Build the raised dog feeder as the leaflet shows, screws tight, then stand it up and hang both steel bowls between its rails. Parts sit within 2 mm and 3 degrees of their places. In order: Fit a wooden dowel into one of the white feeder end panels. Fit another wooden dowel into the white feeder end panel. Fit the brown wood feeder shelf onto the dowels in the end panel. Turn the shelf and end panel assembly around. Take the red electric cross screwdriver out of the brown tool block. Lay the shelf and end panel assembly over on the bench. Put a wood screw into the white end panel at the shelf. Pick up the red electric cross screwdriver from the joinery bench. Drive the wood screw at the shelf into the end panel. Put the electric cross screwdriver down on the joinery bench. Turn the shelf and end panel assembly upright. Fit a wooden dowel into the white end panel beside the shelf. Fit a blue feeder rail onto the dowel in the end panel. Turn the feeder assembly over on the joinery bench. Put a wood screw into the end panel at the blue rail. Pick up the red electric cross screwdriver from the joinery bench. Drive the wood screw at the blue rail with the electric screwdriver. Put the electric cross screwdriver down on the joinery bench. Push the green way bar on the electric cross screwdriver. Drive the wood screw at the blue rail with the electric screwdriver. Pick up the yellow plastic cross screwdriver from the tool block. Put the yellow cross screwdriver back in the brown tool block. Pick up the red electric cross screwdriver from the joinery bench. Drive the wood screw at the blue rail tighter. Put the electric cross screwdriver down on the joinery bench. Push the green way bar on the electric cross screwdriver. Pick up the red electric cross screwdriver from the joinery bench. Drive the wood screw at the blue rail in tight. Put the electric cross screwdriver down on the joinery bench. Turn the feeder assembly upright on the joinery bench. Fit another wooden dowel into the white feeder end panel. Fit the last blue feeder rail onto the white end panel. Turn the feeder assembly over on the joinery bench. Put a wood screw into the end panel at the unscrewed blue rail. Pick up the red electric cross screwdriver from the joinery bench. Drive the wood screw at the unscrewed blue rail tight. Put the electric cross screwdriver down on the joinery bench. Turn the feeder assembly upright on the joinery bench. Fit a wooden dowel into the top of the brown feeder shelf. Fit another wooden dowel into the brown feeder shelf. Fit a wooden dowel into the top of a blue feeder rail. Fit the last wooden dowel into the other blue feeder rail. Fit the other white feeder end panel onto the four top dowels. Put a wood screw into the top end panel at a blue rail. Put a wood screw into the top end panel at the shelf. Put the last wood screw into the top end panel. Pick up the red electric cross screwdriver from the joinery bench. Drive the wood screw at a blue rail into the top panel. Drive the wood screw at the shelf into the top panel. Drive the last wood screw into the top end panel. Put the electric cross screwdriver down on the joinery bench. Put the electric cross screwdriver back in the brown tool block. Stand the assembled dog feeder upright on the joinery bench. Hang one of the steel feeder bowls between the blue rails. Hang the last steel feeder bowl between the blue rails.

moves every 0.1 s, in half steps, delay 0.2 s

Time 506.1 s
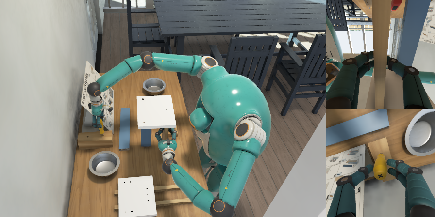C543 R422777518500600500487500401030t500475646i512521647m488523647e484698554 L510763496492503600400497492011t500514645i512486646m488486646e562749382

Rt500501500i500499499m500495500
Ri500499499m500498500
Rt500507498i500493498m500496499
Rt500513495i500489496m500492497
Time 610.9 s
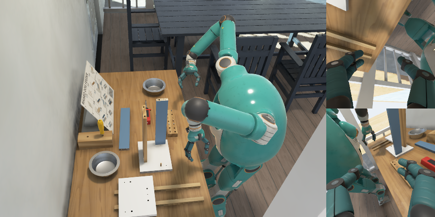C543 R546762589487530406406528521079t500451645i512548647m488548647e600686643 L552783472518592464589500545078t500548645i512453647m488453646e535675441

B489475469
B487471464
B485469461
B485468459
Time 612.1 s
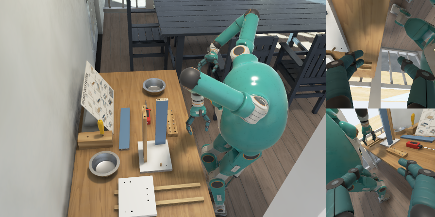C543 R578762629465530411414528543079t500451645i512548647m488548647e643686669 L556783514509592461597500523078t500548645i512453647m488453646e532675488

B526477448
B531473438
L500500503 B534470432
B534470432
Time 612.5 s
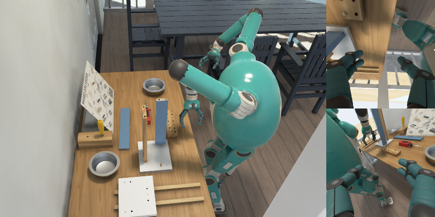C543 R582762642455530416420528553079t500451645i512548647m488548647e650686672 L546783530504592461599500511078t500548645i512453647m488453646e521675503

B532471434
B528475443
B522481455
B515487470
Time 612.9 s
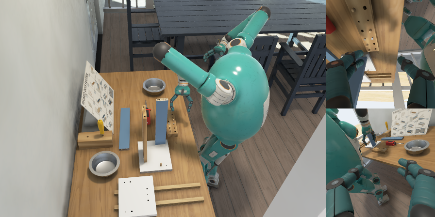C543 R592763664437530428434528569079t500451645i512548647m488548647e667686679 L532783563496592460599500489078t500548645i512453647m488453646e501675547

B507494486
hold
hold
hold
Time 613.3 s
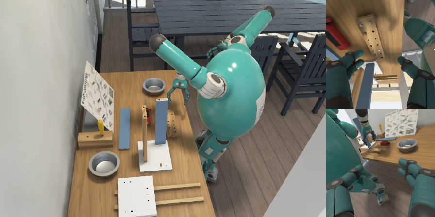C543 R595762670433530432438528573079t500451645i512548647m488548647e671686680 L530783572493592460599500483078t500548645i512453647m488453646e498675558

hold
hold
L483506500506500501500
L460512497513502501500
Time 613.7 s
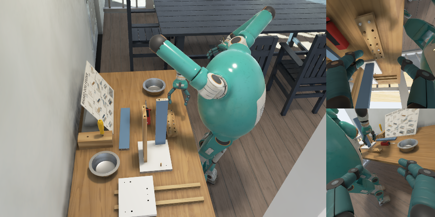C543 R595762669434530432438528573079t500451645i512548647m488548647e671686680 L531783571493592461599500483078t500548645i512453647m488453646e498675557

L428522493522504499500
L404530494529504499500
L389536494534504500500
L385536495537504500500
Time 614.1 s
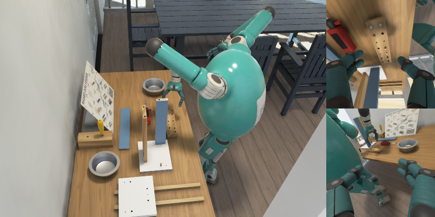C543 R596762669433530432438528573079t500451645i512548647m488548647e671686680 L519786571493596472598502482078t500548645i512453647m488453646e494676549

L384536494537504500500e469546366
L382536492536504501500e477566363
L383534486533502501500
L383528479528498501500
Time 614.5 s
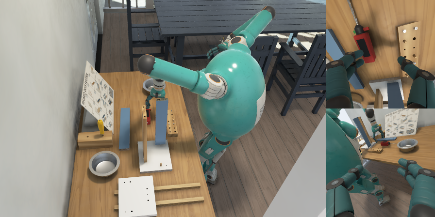C543 R596762669433530432438528573079t500451645i512548647m488548647e671686680 L494794570493600498598506480078t500548645i512453647m488453646e486682522

L396510463514488499500
L404494444501478494500
L409482430491474492500
L416478426486472491500
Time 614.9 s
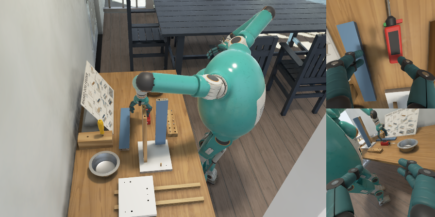C543 R595762669433530432438528573079t500451645i512548647m488548647e671686680 L471799563493599513599508487078t500548645i512453647m488453646e486692502

L429480433487474492500e505496489
L446484450488480494500
L464488467492486496500
L479494481496492498500
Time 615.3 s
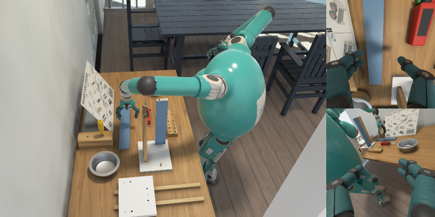C543 R595762669434530432438528573079t500451645i512548647m488548647e671686680 L454795548498600504600501506078t500548645i512453647m488453646e487692496

L489498488497496500500
hold
hold
L500500500
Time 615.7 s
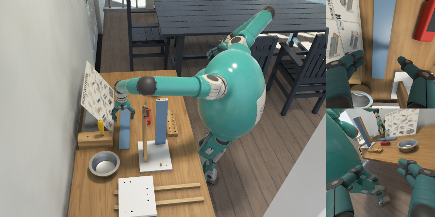C543 R595762669434530432438528573079t500451645i512548647m488548647e671686680 L450793544500600500599500511078t500548645i512453647m488453646e487692496

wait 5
L500500497
hold
hold
hold
L501512504
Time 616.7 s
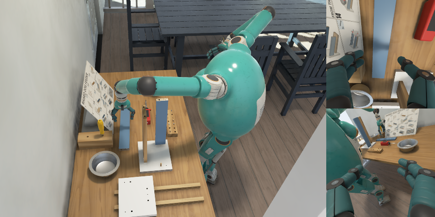C543 R595762669434530432438528573079t500451645i512548647m488548647e671686680 L450793544500600500599500511078t500548645i512453647m488453646e488692495

L500526507
L499546513500504500500
L500562517
L499568513500504500500
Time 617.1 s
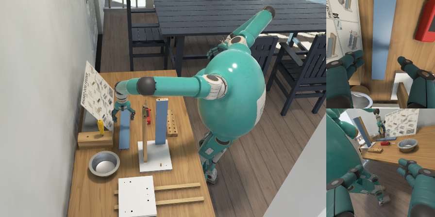C543 R596762669434530432438528573079t500451645i512548647m488548647e671686680 L450796544500600500599500511078t500548645i512453647m488453646e487694497

L500566510e485536531
L499556506e489528525
L501542502
L500526500
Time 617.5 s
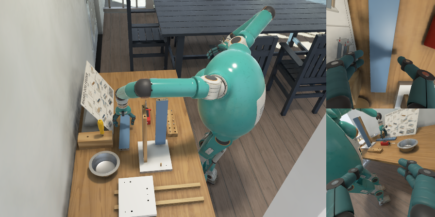C543 R595762669434530432438528573079t500451645i512548647m488548647e671686680 L450810547500600500600500508078t500548645i512453647m488453646e483701503

L499514498
L500506500
hold
hold
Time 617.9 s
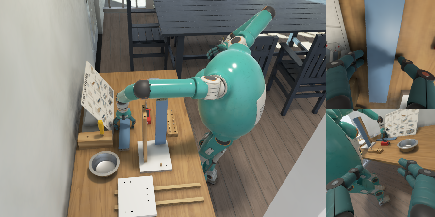C543 R595762669434530432438528573079t500451645i512548647m488548647e671686680 L450816547500600500600500508078t500548645i512453647m488453646e482705505

hold
Lt500494500i500505500m500505500
hold
Lm500505500
Lt500496500i500505500m500505500
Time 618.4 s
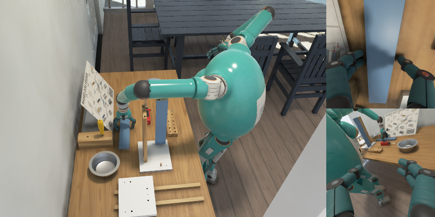C543 R595762669434530432438528573079t500451645i512548647m488548647e671686680 L450817547500600500600500508077t500547645i512453647m488454646e482705505

Lt500496500i500505500m500505500
Lt500496500i500505500m500505500
Lt500495500i500505500m500505500
Lt500495500i500505500m500505500
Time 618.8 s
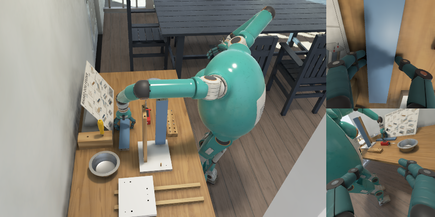C543 R595762669434530432438528573079t500451645i512548647m488548647e671686680 L450817547500600500600500508065t500541645i512458647m488460646e482705505

Lt500495500i500505500m500501500
Lt500501500i500505500
Lt500499500i500501500m500501500
Lt500483496i500512498m500513498
Lt500468490i500523495m500525495
Lt500459483i500532491m500533491
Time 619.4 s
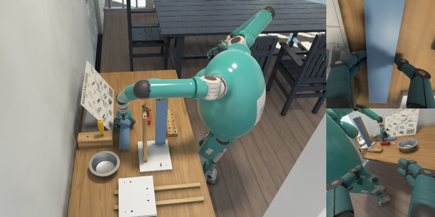C543 R595762669434530432438528573079t500451645i512548647m488548647e671686680 L450817547500600500600500508058t500538646i512463647m488463647e482705505

hold
Lt500460483i500533490m500534490
hold
hold
Rt500510500i500492500m500492500 L500482500
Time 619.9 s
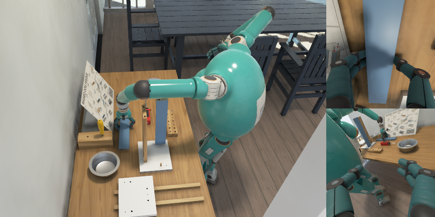C543 R595762669434530432438528573079t500451645i512548647m488548647e671686680 L450817547500600500600500508053t500534645i512464646m488464646e482705505

Rt500513500i500488500m500488500 L499460498
Rt500512500i500488500m500488500 L497426492499500498500
Rt500503500i500497500m500497500 L497402485496500495500
Rt500517497i500487498m500487498 L492386476492500493500e520442470
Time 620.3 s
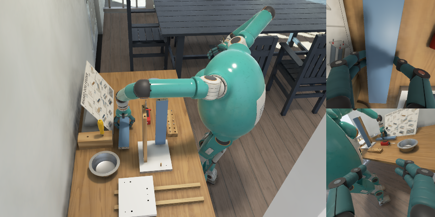C543 R595762669434530432438528573062t500461645i512540647m488540647e671686680 L450811547500600500600500508053t500534645i512464646m488464646e483703504

Rt500504500i500496500m500496500 L492384466490500490500e521446475
Rt500518496i500485497m500485497 L490384460489500488500e522450476
Rt500494502i500502501m500502501 L488386457489500488500
Rm500504501 L489388458489500488500
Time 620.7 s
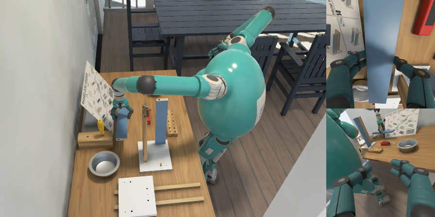C543 R595762669433530432438528573042t500471644i512531646m488531646e671686680 L448787541506600494600495508053t500534645i512464646m488464646e487692497

Rt500490502 L490398463490500490500
L491424472491500492500
L493448480494500495500
L498476491
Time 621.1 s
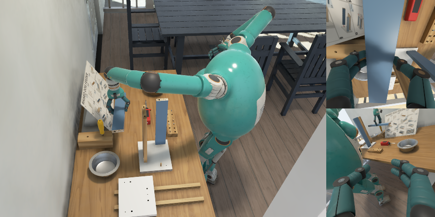C543 R595762669433530432438528573048t500467646i512532647m488532647e671686680 L446765532513598488599488509053t500534645i512464646m488464646e491684492

hold
hold
hold
B499501502
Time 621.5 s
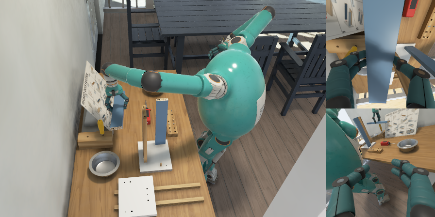C543 R595762669434530432438528573049t500466646i512532647m488533647e671686680 L446760530515598486599487509053t500534645i512464646m488464646e492683492

L500498500 B498505508
B496510516
B494515524
B492519531
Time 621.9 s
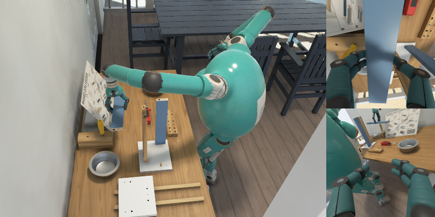C543 R594762668435530431436528572049t500466646i512532647m488533647e670686680 L447760527515598485599487511053t500534645i512464646m488464646e493683490

B490524538
B488527544
B487530550
B486532554
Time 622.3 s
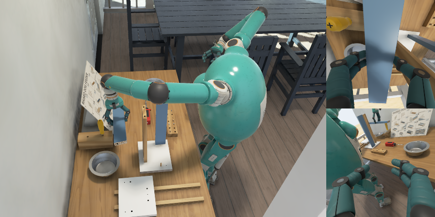C543 R583762657442530424430528565049t500466646i512532647m488533647e659686677 L451760502516598487597487521053t500534645i512464646m488464646e499683472

B485535558
B484536559
B483536559
B483536560
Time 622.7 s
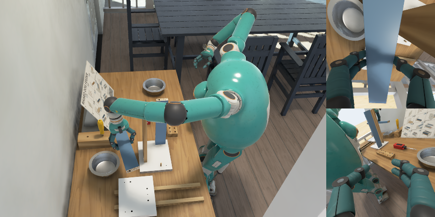C543 R565762635457530415419528551049t500466646i512532647m488533647e634686668 L465760458518598491591487539053t500534645i512464646m488464646e520683435

B484535558
B486533555
B487530551
L500498503499500498500 B488528547
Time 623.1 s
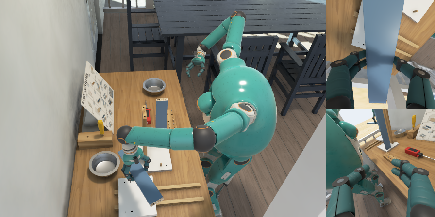C543 R554762611473530409411528536049t500466646i512532647m488533647e616686656 L485760419520598494583487554053t500534645i512464646m488464646e544683407

B489525541
B491521534
B493516526
B496511518
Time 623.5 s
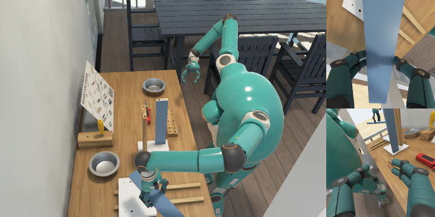C543 R548762595483530406407528525049t500466646i512532647m488533647e606686648 L502760396521598496576486563053t500534645i512464646m488464646e560683393

B498506510
hold
hold
hold
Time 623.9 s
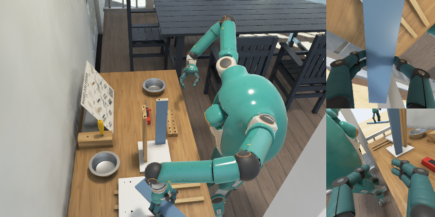C543 R546762588488530405406528521049t500466646i512532647m488533647e600686643 L510760388521598497573486567053t500534645i512464646m488464646e569683385

hold
hold
R495496494500496507500 L499498508501496502500
R489494488500490517500 L496496518504492505500
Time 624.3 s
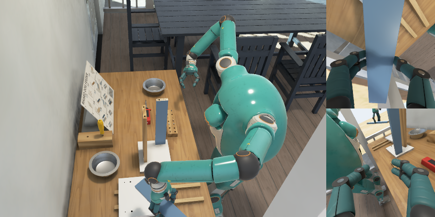C543 R546762588488530405406528521049t500466646i512532647m488533647e600686643 L510760388521598497573486567053t500534645i512464646m488464646e569683385

R480488480501480529500 L494494532505486511500t500461484m500535489
R471484471501474539500 L492492543508482514500
R465480466500470544500 L491490552509478516500
R465480466500468547500 L489492553510478517500
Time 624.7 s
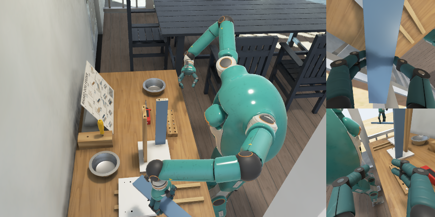C543 R543760585493529405401512511049t500466646i512532647m488533647e598687643 L509760393516599501569488572053t500534645i512464646m488464646e571682384

R465480466501468549500 L489492553510478517500
R467480465501470549500 L489492553510476517500
R466478463500470547500 L489490553510476517500e518488497
R466478463500468547500 L491492552510478517500
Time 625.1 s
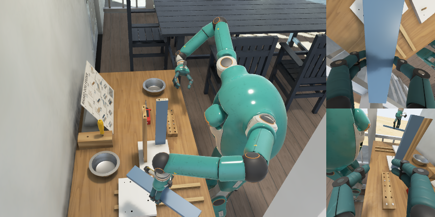C543 R536756577505529405403477488049t500466646i512532647m488533647e590690644 L506758405502599510557491582053t500534645i512464646m488464646e575682383

R467480465502470546500 L491492552510478517500
R467480465503470548500 L489494553510478517500
R466478463501470549500 L489492553509478516500
R466478463501468549500 L490492554509476516500
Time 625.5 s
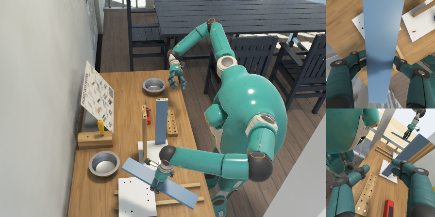C543 R529752570516534407423446467049t500466646i512532647m488533647e581692644 L503757416487598516543491590053t500534645i512464646m488464646e578680382

R467478465500468547500 L492492553510476517500
R467478465500468547500 L491492552509478518500
R467478465501470549500 L491492552509478518500
R467476465501470549500 L492494553510480517500e494486509
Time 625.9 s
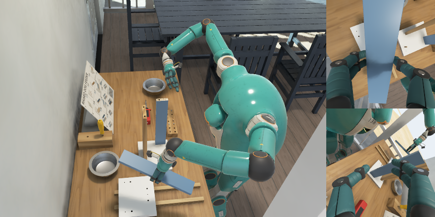C543 R522747562525541412457424452049t500466646i512532647m488533647e571692642 L501756428472594519529489595053t500534645i512464646m488464646e579679382

R470474470502468546500 L496498548512488516500
R473472477502468546500e470490482 L498500541512498516500
R475468483500468547500e472488486 L503504535510508517500
R478464487499466546500e479488488 L505504531510516517500
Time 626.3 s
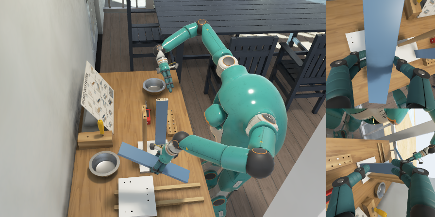C543 R515741554528553420504416446049t500466646i512532647m488533647e561692639 L499755440457587523520485597053t500534645i512464646m488464646e578677383

R482464489499466546500e479490488 L509510528509520516500
R480462490499466546500e485486489 L507506527510520517500
R480462490500466547500 L506504528510520517500
R480462490500466547500 L507508530509522516500
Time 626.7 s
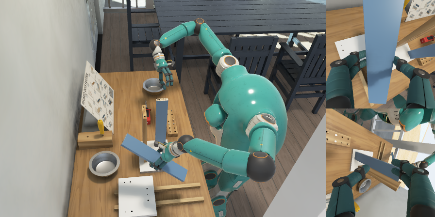C543 R511734552528561426540422452049t500466646i512532647m488533647e557690636 L499756446451581533532482593053t500534645i512464646m488464646e580679382

R481462491499466546500 L507508530510520517500
R480464490499466546500 L507506527510520517500
R482464489499466546500 L507506527510520517500
R483464490500466544500 L506508528509520516500
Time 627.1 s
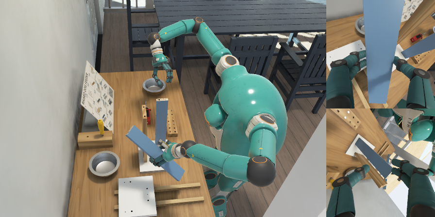C543 R506726550523570432575443467049t500466646i512532647m488533647e554687634 L501758453447571547549480585053t500534645i512464646m488464646e580683380

R483464490500466544500 L506508528509520516500
R482466489500464544500 L506506528510520517500
R486472481501462539500 L506506525510520517500
R490478470505458531500 L505504521511518515500e479490515
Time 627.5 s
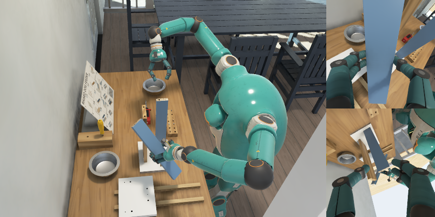C543 R502719548515576437596473490049t500466646i512532647m488533647e552685632 L502759459447561559563482575053t500534645i512464646m488464646e579686379

R494484462509452526500 L506502518514518512500e476486518
R495490456511450522500 L507502517515520511500e476494515
R497492455513450521500 L506504515514518512500
R500488453511448522500e455478442 L507500517515518514500e486522498
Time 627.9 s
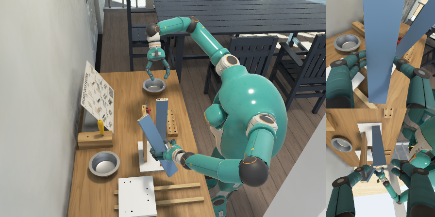C543 R500715542517582446597494523049t500466646i512532647m488533647e545683625 L503760464450549572575483564053t500534645i512464646m488464646e576685381

R501492454513448521500 L507502517515518514500e486530495
R501492454513448521500 L507502517514520512500e484528499
R498486454513450521500 L505498516514520512500e482524503
R500490453513448521500 L507500517515518511500e478524507
